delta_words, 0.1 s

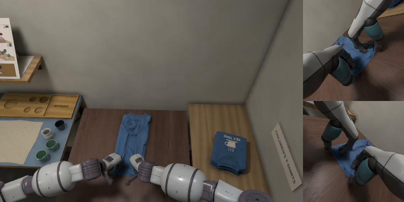R -99 1194 542, 0 100 2, -37 -2 93, 28, tips 21 33 153, 30 81 154, 6 82 154. L -216 1196 547, 0 100 1, -48 1 -88, 29, tips 22 -33 153, 30 -83 155, 6 -82 154. Base. Camera 1218, -2 75 66, 100 2 0

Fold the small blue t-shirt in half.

R right 1 down 3 near 1 tipaway 0 close 7t500504500i500496501m500497500 L left 1 down 4 near 1 tipaway 0 close 6t500497500i500505500m500503500 B500500500
